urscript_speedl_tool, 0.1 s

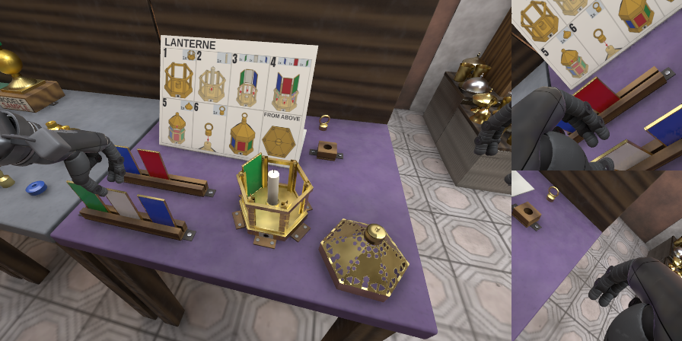R 356 246 264, 0 100 0, 10 0 99, 48, tips 15 15 125, 23 78 126, 6 79 126, -10 40 66, -21 39 60. L -278 317 299, 0 100 0, -24 0 -97, 18, tips 15 -30 124, 24 -63 126, 6 -63 126, -10 -40 66, -22 -39 59. Base. Head 6 32. Camera 451, -2 70 72, 100 2 0

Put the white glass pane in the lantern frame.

speedl(in_tool([0.000, 0.000, 0.000, 0.00, 0.00, 0.00]), a=5) # right
rq_move(126) # right
set_thumb([0.000, 0.000, 0.000]) # right
set_index([0.000, 0.000, 0.000]) # right
set_middle([0.000, 0.000, 0.000]) # right
set_ring([0.000, 0.000, 0.000]) # right
set_little([0.000, 0.000, 0.000]) # right
speedl(in_tool([-0.001, 0.002, 0.065, 0.00, 0.00, 0.00]), a=5) # left
rq_move(232) # left
set_thumb([0.000, 0.000, 0.000]) # left
set_index([0.000, 0.016, 0.001]) # left
set_middle([0.000, 0.000, 0.000]) # left
set_ring([0.000, 0.000, 0.000]) # left
set_little([0.000, 0.000, 0.000]) # left
set_base([0.000, 0.000, 0.00])
set_head([0.00, 0.00])
